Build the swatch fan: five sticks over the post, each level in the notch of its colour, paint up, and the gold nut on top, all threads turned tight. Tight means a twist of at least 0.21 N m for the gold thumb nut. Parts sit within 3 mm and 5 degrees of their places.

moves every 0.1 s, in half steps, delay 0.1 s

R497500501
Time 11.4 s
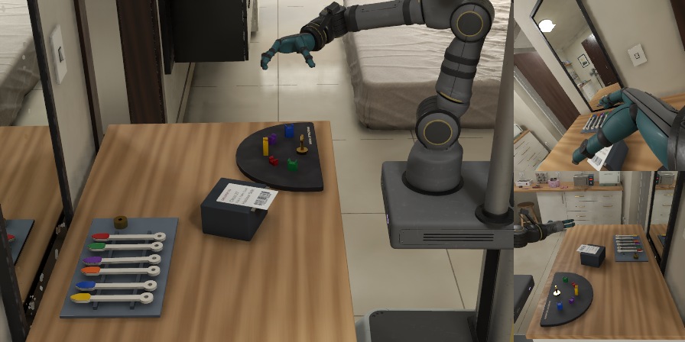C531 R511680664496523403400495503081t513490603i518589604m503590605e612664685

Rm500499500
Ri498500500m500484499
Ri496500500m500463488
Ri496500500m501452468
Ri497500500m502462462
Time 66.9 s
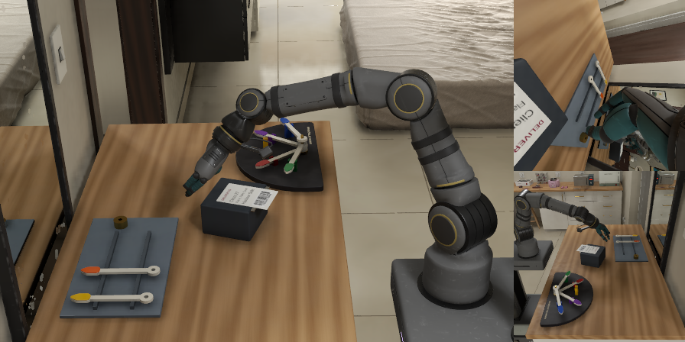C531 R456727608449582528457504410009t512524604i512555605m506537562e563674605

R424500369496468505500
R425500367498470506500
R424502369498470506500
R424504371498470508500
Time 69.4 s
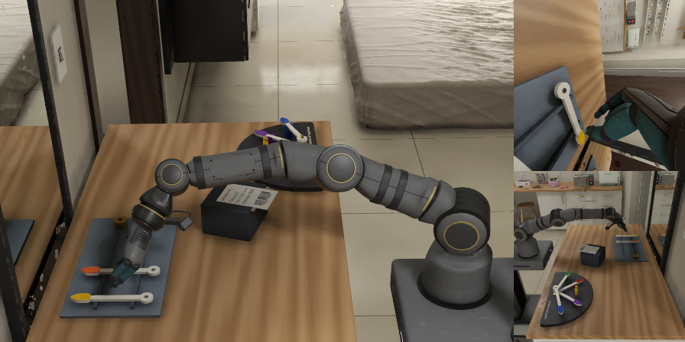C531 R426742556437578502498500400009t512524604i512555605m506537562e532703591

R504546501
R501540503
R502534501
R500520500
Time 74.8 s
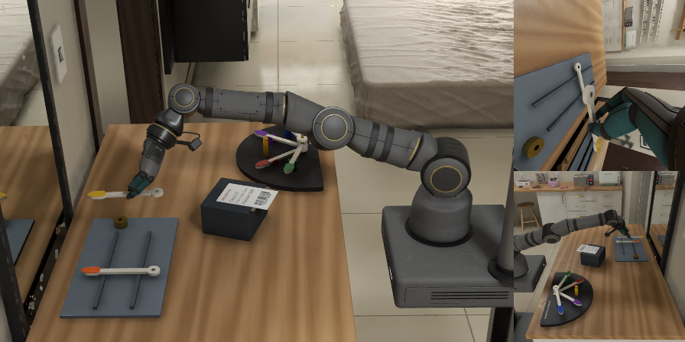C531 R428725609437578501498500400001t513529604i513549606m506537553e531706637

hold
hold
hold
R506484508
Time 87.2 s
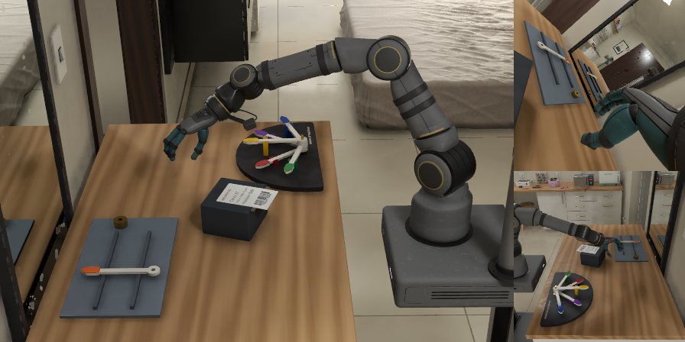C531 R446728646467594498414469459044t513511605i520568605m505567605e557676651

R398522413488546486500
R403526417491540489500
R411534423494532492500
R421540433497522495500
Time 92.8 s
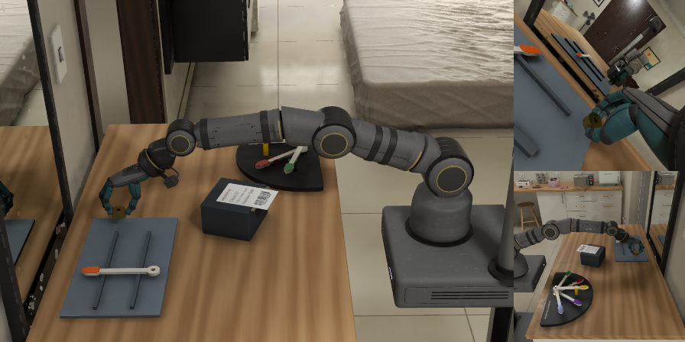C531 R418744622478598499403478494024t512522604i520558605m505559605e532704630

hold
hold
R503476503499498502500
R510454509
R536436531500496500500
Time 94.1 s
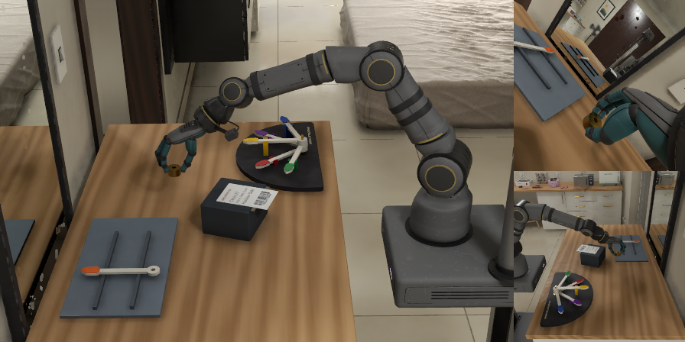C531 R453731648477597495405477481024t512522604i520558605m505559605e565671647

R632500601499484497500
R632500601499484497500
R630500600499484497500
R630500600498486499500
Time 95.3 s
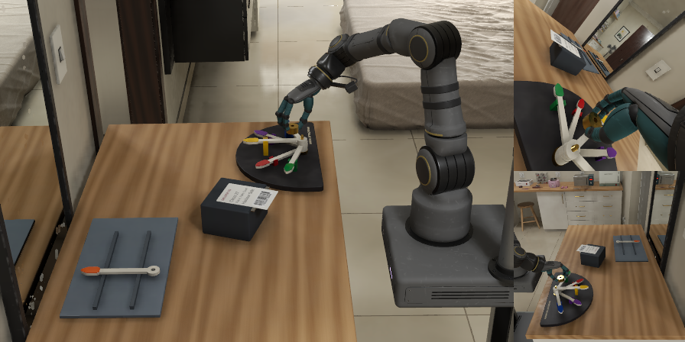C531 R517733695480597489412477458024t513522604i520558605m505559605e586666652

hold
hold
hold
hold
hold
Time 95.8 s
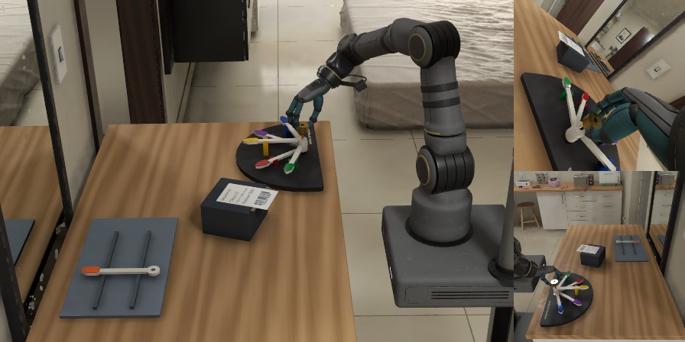C531 R520734698480597489413477457024t513522604i520558605m505559605e586666653

R498500499
R497500497
hold
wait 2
R500508500503500499500
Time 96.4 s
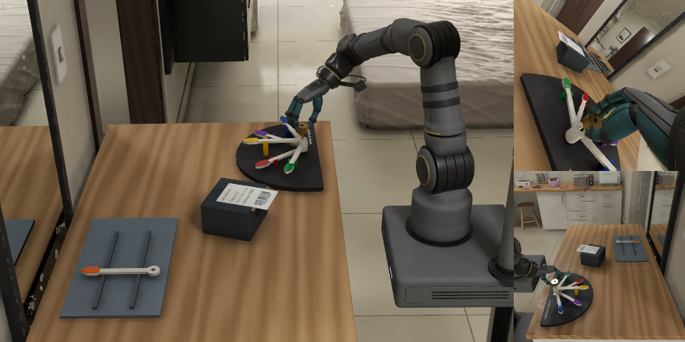C531 R520734697480597489413477457024t513522604i520558605m505559605e586666653

R498516499
R498520499
R498516499
R500514500
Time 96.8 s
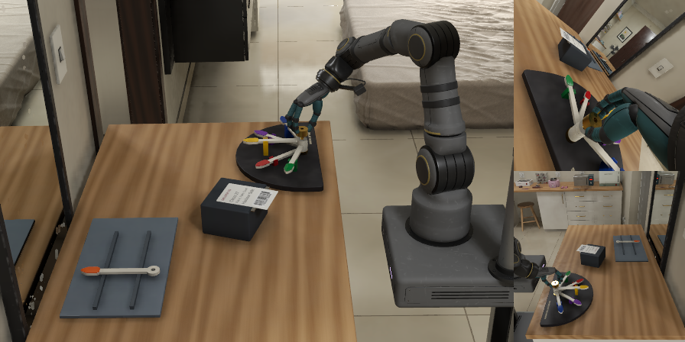C531 R520737697481598490413478457024t513522604i520558605m505559605e585667654

R499512502
hold
hold
R498502499
hold
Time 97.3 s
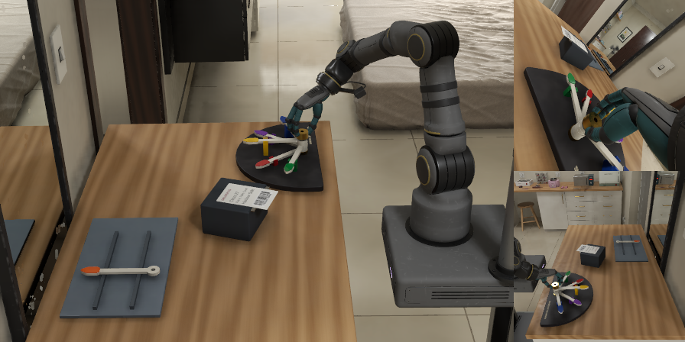C531 R520739697481598490413478457024t513522604i520558605m505559605e585667654

hold
R500504500499532502500
R503504499499566502500
R503502497499602502500t501510498i499493498
R501502496499620502500
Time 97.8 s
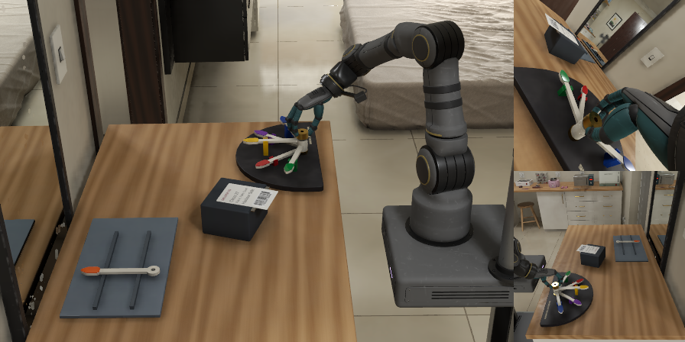C531 R520739697478597496404477486024t512522604i520558605m506559605e588664644

R501502496499622502500
R499502497500610500500
R499504497500594500500
R498506499500582500500
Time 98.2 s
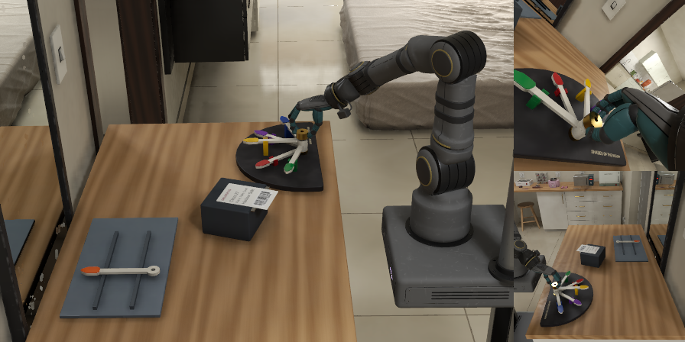C531 R520739697480597511417477550024t512522604i520558605m506559605e593664625

R498508499500572500500
R497506501502568501500
R498506499500570500500
R498508499500578500500e347624348
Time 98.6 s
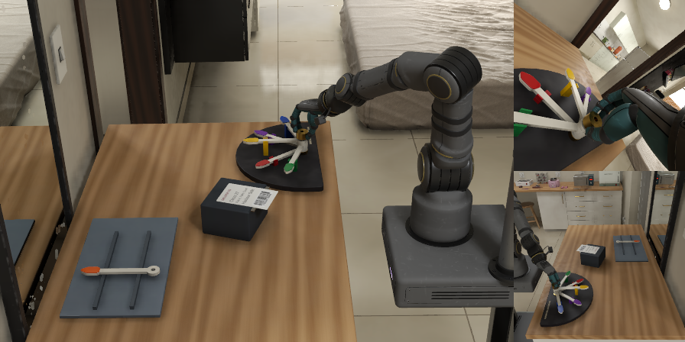C531 R520739697485597519446476581024t512522604i521559605m506559605e582670607

R496508499498590499500e338670364
R496506501499602497500e347694407
R496506501497616497500e369670464
R496504501499626497500e392610522
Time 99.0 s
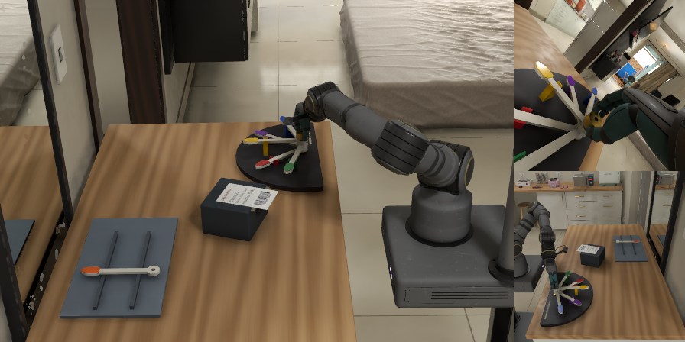C531 R520739696499597523500477597024t512522604i521559605m506559605e555700589

R497504501498632499500e410540570
R497500503500636500500e417496608
R496498505500640500500e419494636
R496498505501640498500e424500660
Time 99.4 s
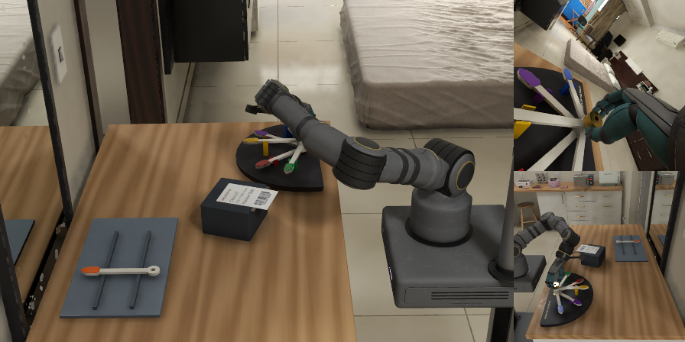C531 R519739696516597516571477567024t512522604i521559605m506558605e539704604

R498498506501626498500e436528654
R499498504500586500500e459536609
hold
R501498498t504510498
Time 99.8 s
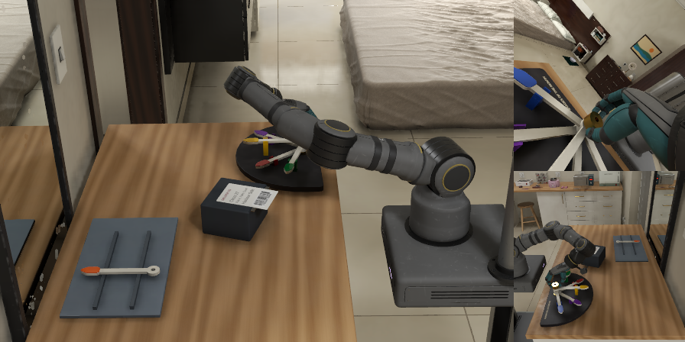C531 R519739697523597506596477516024t511522604i520558605m505558605e531709625

hold
hold
R499500502500500500500
hold
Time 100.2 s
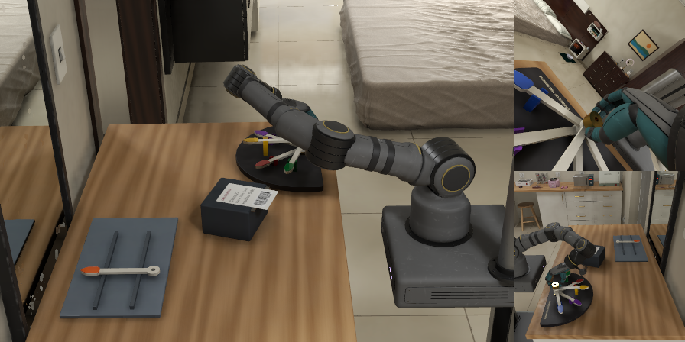C531 R519739697522597506596477515024t512521605i520558605m505558605e531710625

hold
R500498500
hold
Rt502505499i499497499m500498499
R501496498t499500500i500499500m500499500e503490499
Rt500499500i500501500m500501500e504486499
Rt500499500i500502500m500502500
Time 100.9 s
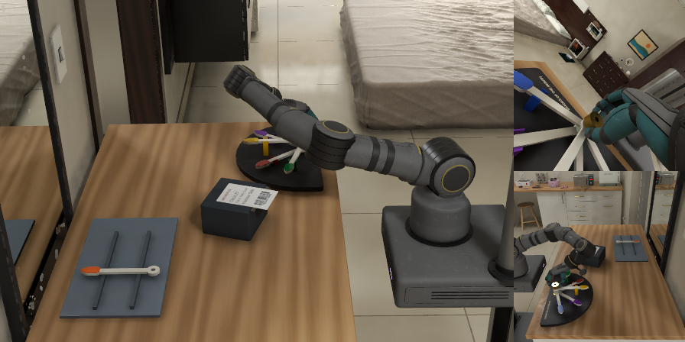C531 R519739697523597506596477515026t512520605i520558605m505558605e531709626

Rt500498500i500503500m500503500
Rt500497500i500503500m500504500
Rt500493500i500506500m500506500
R500496500498500499500t501494500i500504500
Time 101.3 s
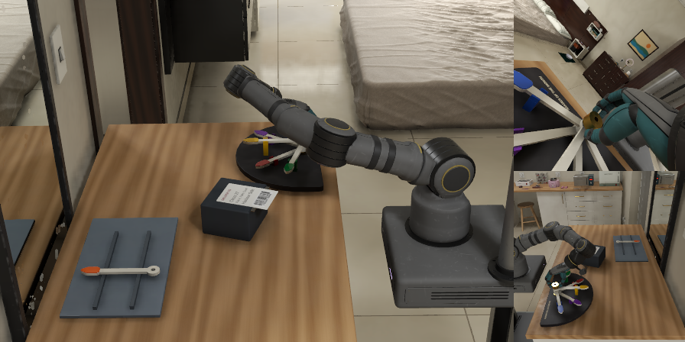C531 R519739696523597505596477515031t512518605i520562605m505561605e531708625

R500498500t501496500
hold
R504498501496484513500
R510496503486454538500e539432443
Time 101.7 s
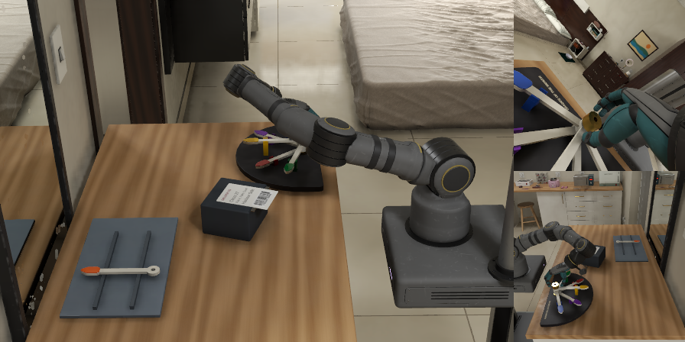C531 R519739696523597505596477516040t513513605i520565605m505565605e532707625

R511496504479418546500e565406416
R508498502481388532500e582406408
R502500501492372512500
R499498502499364502500
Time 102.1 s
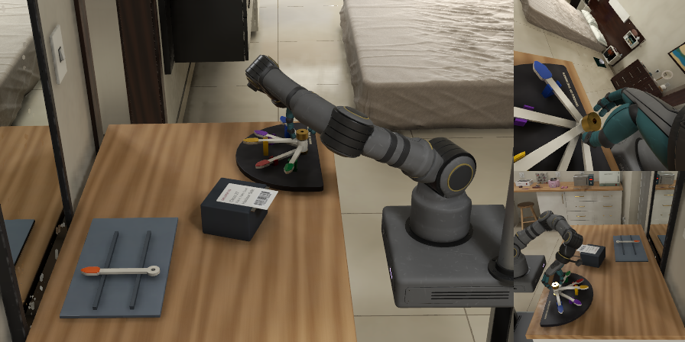C531 R520739697499600499572501570040t513513605i520565605m505565605e544692610

R499500502502362501500
R499500502502360501500
R499500502502362501500
R499498502502362501500
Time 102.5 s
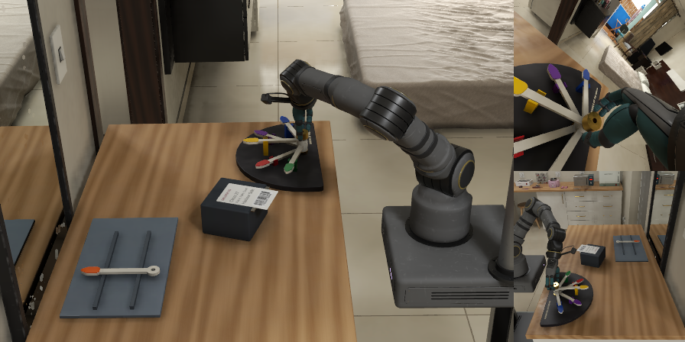C531 R520739697500600499505501600040t513513605i520565605m505565605e566675607

R499500502502370501500
R499502502500382500500
R497500501500394500500
R497498503500402500500
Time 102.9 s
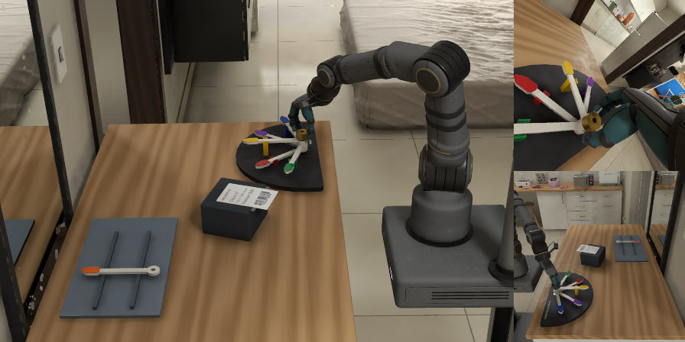C531 R520738697500600499434501575040t513513605i520565605m505565605e588664625

R497496501500398500500
R499498502502388501500
R499498502501374503500
R501500503501366503500
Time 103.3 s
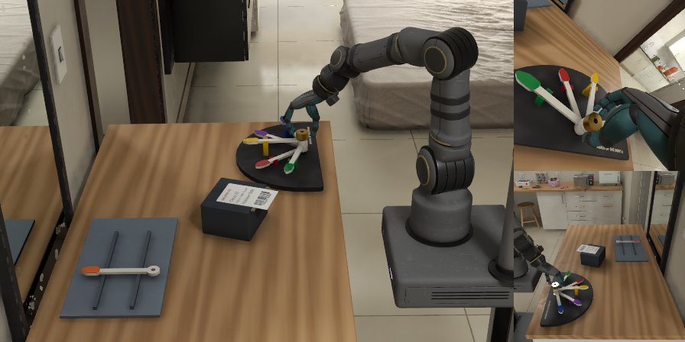C531 R520738697501600499402501520040t513513605i520565605m505565605e589663638

R501502503499362502500e476524620
R499502502499362502500
R499502502499362502500
R497502501499362502500
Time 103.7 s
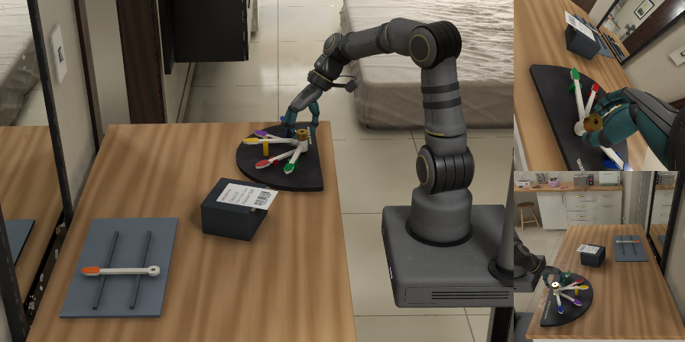C531 R520738697500600499426499432040t513513605i520565605m505565605e584669659

R498502499500372500500t500506500i500496501m500496501
R498500499500388500500
R499500497500418500500t500506500i500495500m500495500
R499502497500454500500t500505500i499493500m500494500
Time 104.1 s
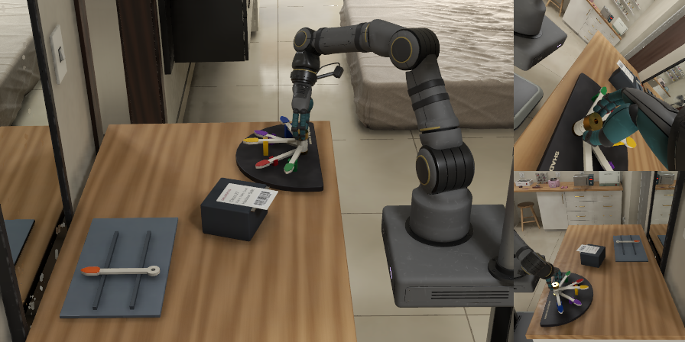C531 R520739697500600499483499401032t513517605i521562606m505562606e576678672

Rt500505500i500493500m500494500
Rt499500500i500494500m500495500
Rt500501500i500498500m500499500
R500500500t500506499i499497499m500498499
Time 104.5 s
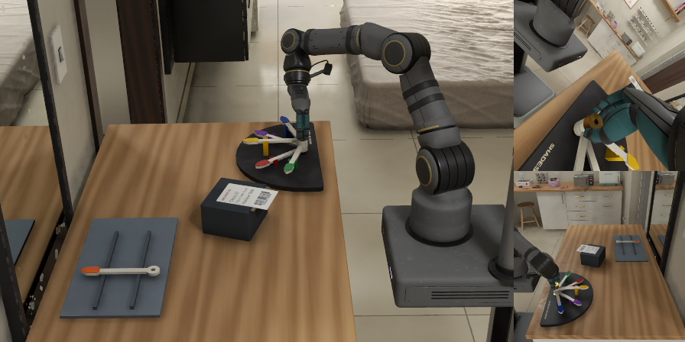C531 R520739697500600499496499400026t513519605i520557606m505558606e575679672

Rt501511497i499496498m500497498
Rt501513497i499494498m500495498
R500500500500518500500
R498500499500548500500i499493498m500494498
R497500501500584500500
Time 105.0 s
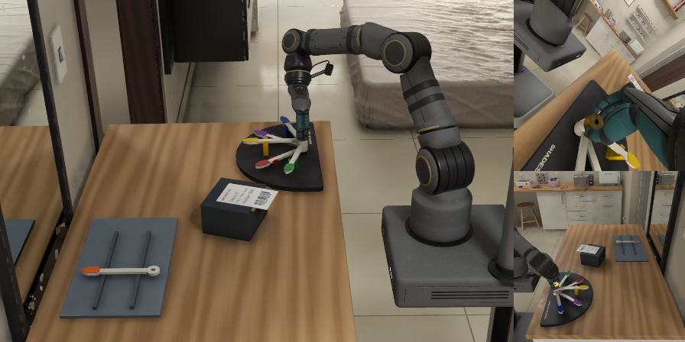C531 R520739697500600499485499401024t513521604i520556605m506557605e576678671

R499500502500614500500t501510498i499494499m500495499
R499500502501632498500
R499500502501640498500t501511498
R499500502500642500500t502511497i499493498m499494498
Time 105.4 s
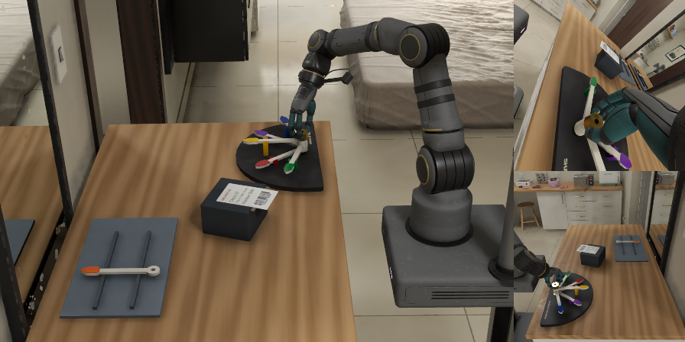C531 R520739697501600500422500437024t513521604i520556606m506558606e584668658

R499500502500642500500
R499500502500638500500
R497498501501634498500
R497498501500622500500
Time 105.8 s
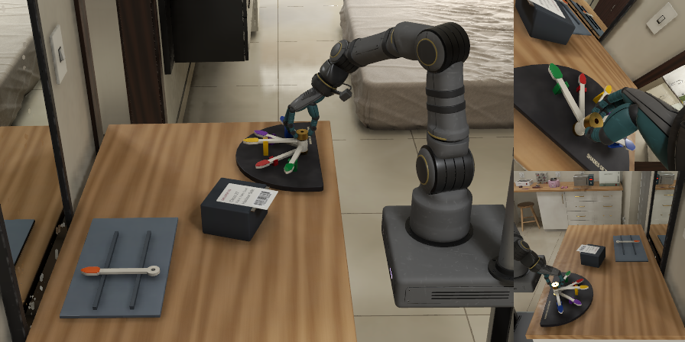C531 R519739697501600499404501527023t513521604i521557605m505558605e589663637

R499500502502606501500e502500427
R499502502502592501500
R501502503501584498500
R499502502500588500500e456514440
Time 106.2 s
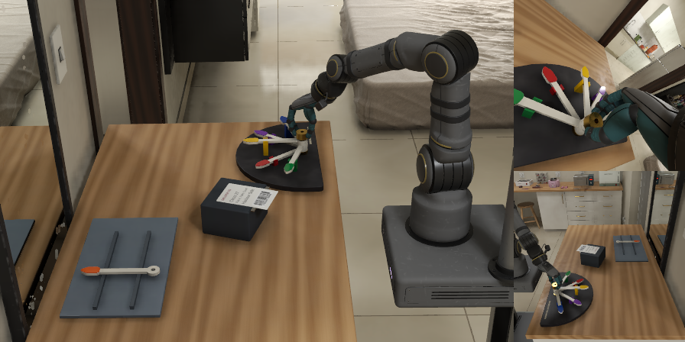C531 R519739697500600500429500571023t514521604i521557605m505557605e588663626

R500504500500600500500
R500504500500616500500e391548408
R500504500499630497500
R500504500499638497500
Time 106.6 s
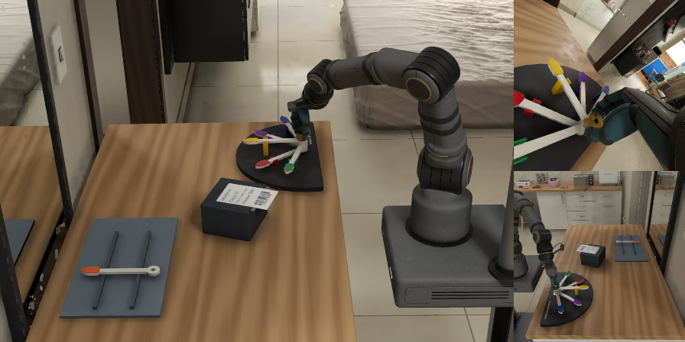C531 R519739697499600500488500599023t514521604i521557605m505557605e571671612

R500502500498642499500
R500500500500634500500
R500500500500618500500
R500498500498584499500t500506499i499496499m500497499
